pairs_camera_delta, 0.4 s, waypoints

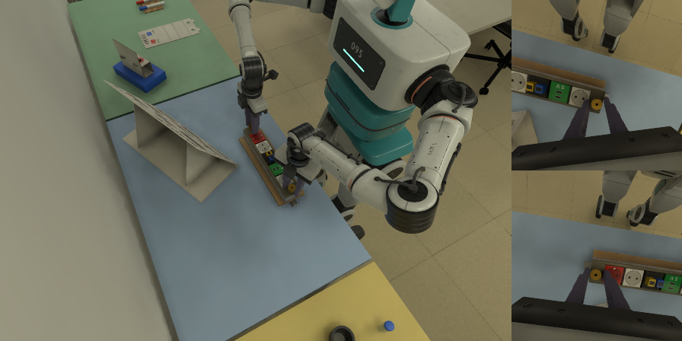R -13 -161 1133, -1 53 84, 46 75 -47, 34. L 115 55 1001, -1 53 85, 77 54 -33, 34. Base. Camera 947, 1 -53 -85

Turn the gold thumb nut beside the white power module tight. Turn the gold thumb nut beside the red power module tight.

R: position x=+0 y=+0 z=+0 rotation rx=-0.1 ry=-27.5 rz=-43.7 | L: position x=+0 y=+0 z=+0 rotation rx=+0.4 ry=-27.4 rz=-43.8
